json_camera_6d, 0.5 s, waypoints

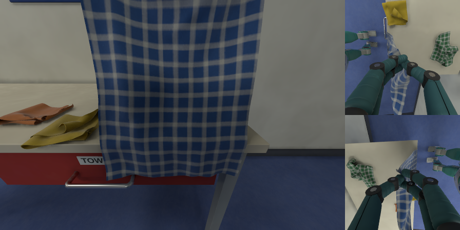R 141 -304 163, -1 85 52, 1 52 -85, 0, tips 0 -5 146, 12 6 149, -12 -2 146. L -120 -304 167, -1 85 53, 0 -53 85, 0, tips 0 6 146, 12 2 145, -12 -6 148. Base. Head 0 26. Camera 976, 0 -90 -44
{"right": {"position": [0.141, -0.304, 0.163], "rotation": [1.000, 0.002, 0.013, 0.010, 0.521, -0.854], "gripper": 0.000, "thumb": [0.000, -0.005, 0.146], "index": [0.012, 0.006, 0.149], "middle": [-0.012, -0.002, 0.146]}, "left": {"position": [-0.120, -0.304, 0.167], "rotation": [-1.000, -0.006, -0.003, 0.000, -0.525, 0.851], "gripper": 0.000, "thumb": [0.000, 0.006, 0.146], "index": [0.012, 0.002, 0.145], "middle": [-0.012, -0.006, 0.148]}, "base": [0.000, 0.000, 0.000], "head": [0.000, 0.451]}

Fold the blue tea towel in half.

{"right": {"position": [0.140, -0.299, 0.235], "rotation": [1.000, 0.002, 0.013, 0.010, 0.525, -0.851], "gripper": 0.000, "thumb": [0.000, 0.006, 0.141], "index": [0.012, -0.006, 0.143], "middle": [-0.012, -0.007, 0.143]}, "left": {"position": [-0.120, -0.299, 0.238], "rotation": [-1.000, -0.005, -0.003, 0.000, -0.528, 0.849], "gripper": 0.000, "thumb": [0.000, -0.005, 0.141], "index": [0.012, 0.007, 0.143], "middle": [-0.012, 0.005, 0.143]}, "base": [0.000, 0.000, 0.000], "head": [0.000, 0.451]}
